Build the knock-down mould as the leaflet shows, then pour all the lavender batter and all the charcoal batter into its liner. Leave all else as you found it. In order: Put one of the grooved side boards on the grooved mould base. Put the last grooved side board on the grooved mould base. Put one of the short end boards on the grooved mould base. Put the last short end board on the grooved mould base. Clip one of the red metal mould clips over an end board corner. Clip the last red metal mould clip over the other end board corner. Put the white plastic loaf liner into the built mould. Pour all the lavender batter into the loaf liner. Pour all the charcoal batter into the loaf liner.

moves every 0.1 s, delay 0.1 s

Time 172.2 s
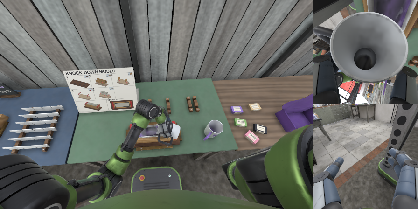C558 R646687233443535425420500561107t500437645i512561647m488561647e583649260 L518677318543582462519533592075t500548645i512455646m488456646e448654253

L485490502505498525500
L481490502505497525500
L478490502505497525500
L477491502505497525500
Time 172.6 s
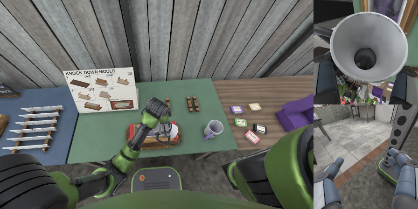C558 R646687233443535425421500561107t500437645i512561647m488561647e583649260 L514675319520593468508531595075t500548645i512455646m488456646e453653258

L476492502504497525500
L474494502504497525500
L473495503504496525500
L471497503504496525500
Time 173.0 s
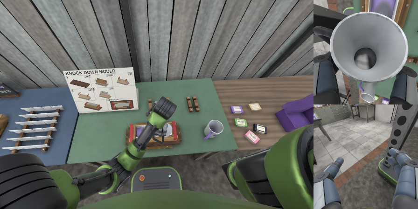C558 R646687233443535425421500561107t500437645i512561647m488561647e583649260 L506673320495596473497526596075t500548645i512455646m488456646e457652260

L468499503504495525500
L466500504504495525500
L461501504504494525500
L457502505503493525500
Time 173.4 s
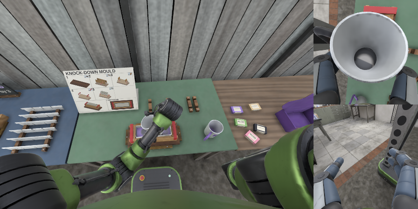C558 R646687233443535425421500561107t500437645i512561647m488561647e583649260 L496672322470592477485519597075t500548645i512455646m488456646e459652261

L449504506503492524500
L441506507503490523500
L434508508502489521500
L430510508501488517500
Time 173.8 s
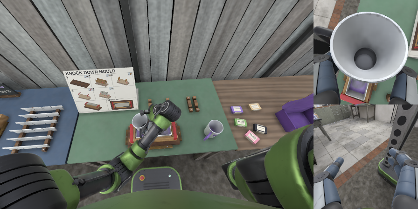C558 R646687233443535425421500561107t500437645i512561647m488561647e583649260 L480673324448582476473510596075t500548645i512455646m488456646e458652260

L427511508501488513500
L426512508501488510500
L426514507501488507500
L426517507500488505500
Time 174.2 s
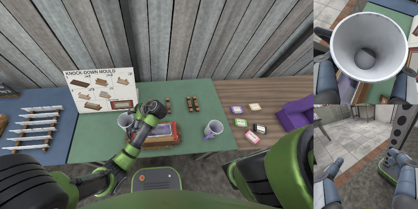C558 R646687233443535425421500561107t500437645i512561647m488561647e583649260 L457677327439573469459504591075t500548645i512455646m488456646e452653258

L427520507500488503500
L427522507500488502500
L428523507501488501500
L428524506501488501500
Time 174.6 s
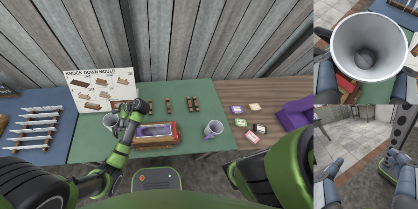C558 R646687233443535425421500561107t500437645i512561647m488561647e584649260 L434682330440570461446502584075t500548645i512455646m488456646e448654256

L428525506501488500500
L429526505501489500500
L433529505501490500500
L441530504501491500500
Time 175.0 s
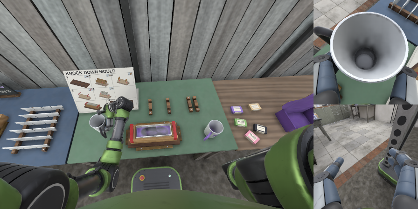C558 R646687233443535425421500561107t500437645i512561647m488561647e584649260 L409691332447570452434501575075t500548645i512455646m488456646e444653260

L460523502
L478513501
hold
hold
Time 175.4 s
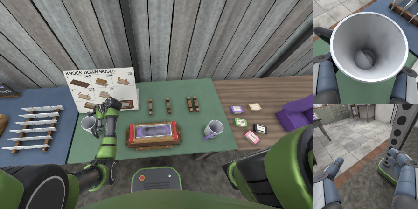C558 R647687233443535425421501561107t500437645i512561647m488561647e584649260 L397698333450570449429501571075t500548645i512455646m488456646e443653263

hold
hold
hold
L499510499
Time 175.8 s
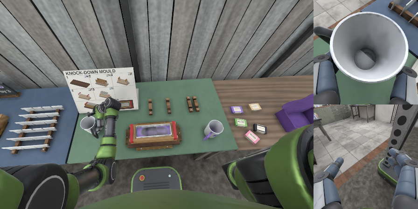C558 R646687233443535425421500561107t500437645i512561647m488561647e584649260 L396699333450570449429501571075t500548645i512455646m488456646e442653263

L498520499
L498523499500499500500
L499519500
L499511500
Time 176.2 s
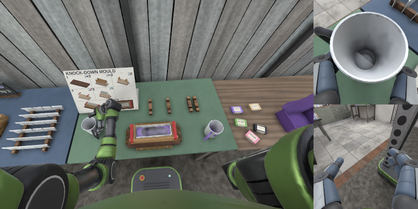C558 R646687233443535425421500561107t500437645i512561647m488561647e584649260 L396703333450570449429501571075t500548645i512455646m488456646e442653264

hold
hold
hold
L500500499t500483499i500514499m500514499
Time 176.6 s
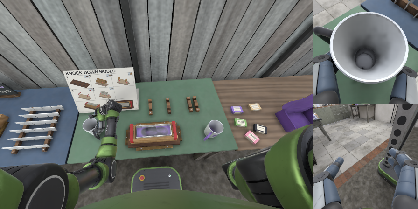C558 R646687233443535425421500561107t500437645i512561647m488561647e584649260 L396706333450570449429501570075t500548645i512455646m488456646e442652264

Lt500494500i500505500m500505500
Lt500501500i500499500m500499500
Lt500502500i500498500m500498500
L499500499t500503500i500497500m500497500
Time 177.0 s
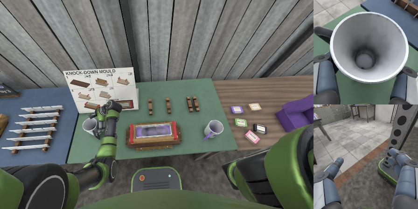C558 R646687233443535425421500561107t500437645i512561647m488561647e584649260 L396706333450570449429501570077t500549645i512455646m488456647e442652264

Lt500504500i500496500m500496500
Lt500512500i500488500m500487500
Lt500512500i500486500m500485500
Lt500509500i500488500
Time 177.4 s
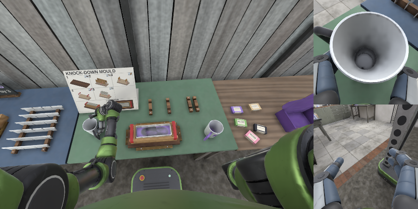C558 R646687233443535425421500561107t500437645i512561647m488561647e584649260 L396706333450570449429501570087t500554645i512450647m488451647e442652264

hold
hold
hold
hold
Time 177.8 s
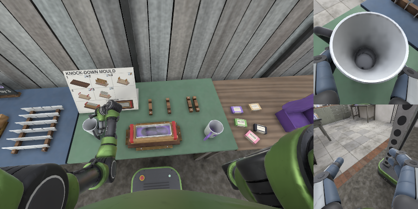C558 R646687233443535425421500561107t500437645i512561647m488561647e584649260 L396706333450570449429501570108t500563645i512438647m488439647e442652264

hold
L503495502
L507489507
L513480514
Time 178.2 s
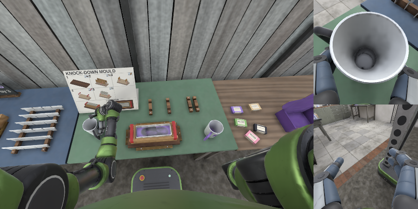C558 R646687233443535425421500561107t500437645i512561647m488561647e584649260 L396706333450570449429501570108t500563645i512438647m488439647e442652264

L518473519
L522468523
L524464525
L524460525
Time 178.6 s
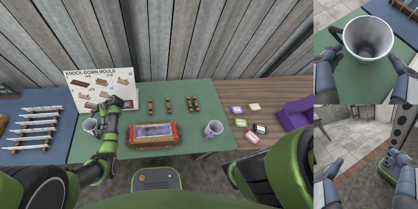C558 R646687233443535425421500561107t500437645i512561647m488561647e584649260 L402699339450570449429500570108t500563645i512438647m488439647e443651269

L522456523
L519453519
L515453515
L511460510
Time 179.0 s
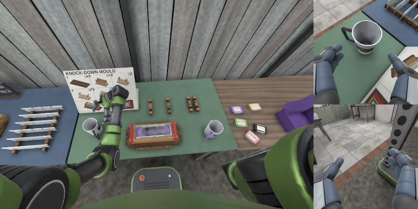C558 R646687233443535425421500561107t500437645i512561647m488561647e584649260 L410683347450570449429500570108t500563645i512438647m488439647e445648278

L507469506
L503481503
hold
hold
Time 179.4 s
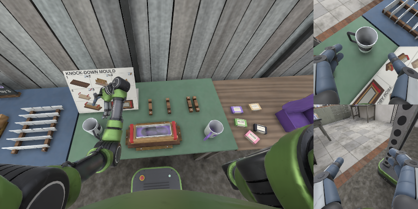C558 R646687233443535425421500561107t500437645i512561647m488561647e584649260 L412674350450570449429500570108t500563645i512438647m488439647e446647280

hold
hold
hold
hold
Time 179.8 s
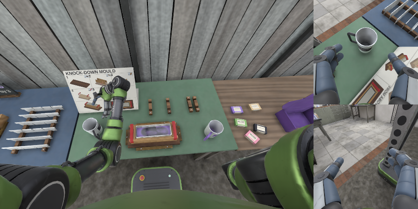C558 R646687233443535425421500561107t500437645i512561647m488561647e584649260 L412673350450570449429501570108t500563645i512438647m488439647e446647281

hold
hold
hold
hold
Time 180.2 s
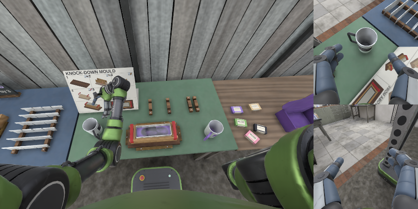C558 R646687233443535425421500561107t500437645i512561647m488561647e584649260 L412673350450570449429501570108t500563645i512438647m488439647e446647281

hold
hold
hold
hold
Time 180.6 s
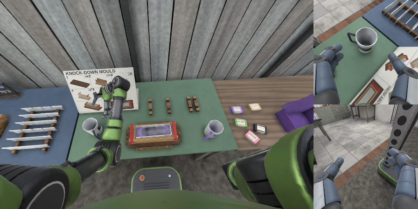C558 R646687233443535425421500561107t500437645i512561647m488561647e584649260 L412673350450570449429501570108t500563645i512438647m488439647e446647281

hold
hold
hold
hold
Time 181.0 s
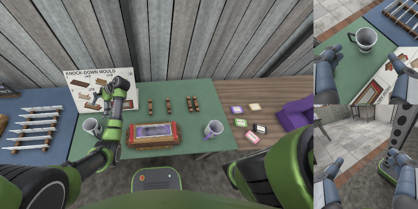C558 R646687233443535425421500561107t500437645i512561647m488561647e584649260 L412673350450570449429501570108t500563645i512438647m488439647e446647281

done
